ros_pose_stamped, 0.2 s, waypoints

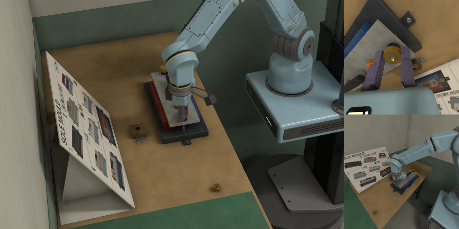R 511 257 86, 0 0 -100, 50 86 0, 28. Base. Camera 808 1521 1106, -16 -77 -62, -97 24 -4
pose: {position: {x: 0.5107, y: 0.2565, z: 0.0862}, orientation: {x: 0.261, y: 0.965, z: 0.002, w: 0.002}}
gripper: {position: 0.0280}
base: {forward: 0.0000, left: 0.0000, turn_left: 0.000}

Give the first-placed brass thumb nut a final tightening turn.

pose: {position: {x: 0.5107, y: 0.2564, z: 0.0862}, orientation: {x: 0.265, y: 0.964, z: 0.002, w: 0.002}}
gripper: {position: 0.0002}
